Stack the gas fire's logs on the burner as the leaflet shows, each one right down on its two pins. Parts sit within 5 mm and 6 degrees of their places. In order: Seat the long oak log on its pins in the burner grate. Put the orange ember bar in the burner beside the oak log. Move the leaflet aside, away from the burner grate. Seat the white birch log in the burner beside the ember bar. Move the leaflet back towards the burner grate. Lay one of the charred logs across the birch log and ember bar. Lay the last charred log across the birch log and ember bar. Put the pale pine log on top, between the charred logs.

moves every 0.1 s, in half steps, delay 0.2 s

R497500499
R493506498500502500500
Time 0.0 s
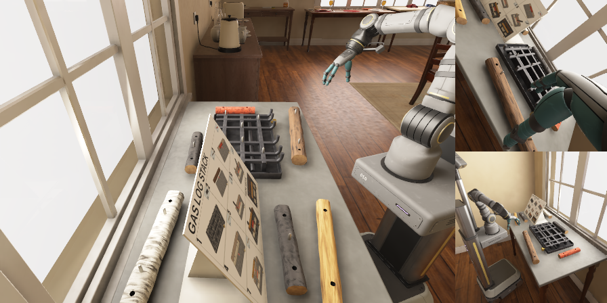C534 R605585500500600500405500468081t513490603i518589604m503590605e660531440

R487516498500506500500
R469538496500512500500
R450564492500520500500
R435586489500530500500
R423602487500536500500
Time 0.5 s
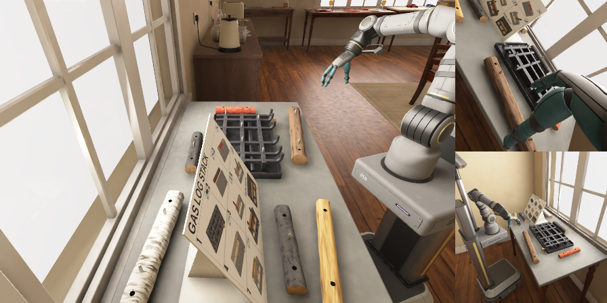C534 R603588499500600500404500471081t513490603i518589604m503590605e660531440

R414606486500542500500
R408608486500546500500
R408604486502544499500
R415600488502540499500
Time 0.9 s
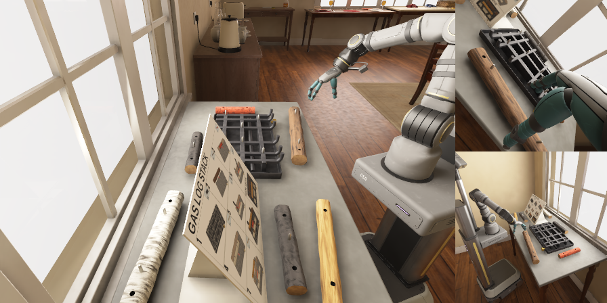C534 R592603498500600499401500489081t513490603i518589604m503590605e658531442

R435586489502530499500t500505501i500495501m500495500
R459566493
R480542497i500495501m500495500
R493522498t500505501m500499500
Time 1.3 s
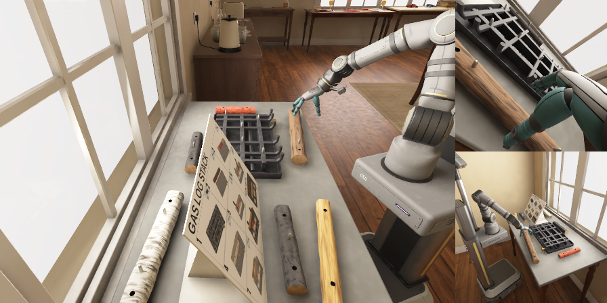C534 R578620496500600500401501512081t513491604i518588605m503589605e653533449

Rt500512501i500493501m500497500
Rt500503501i500499500m500499500
Rt500507501i500496501m500496500
Rt500494499i500503499m500499500
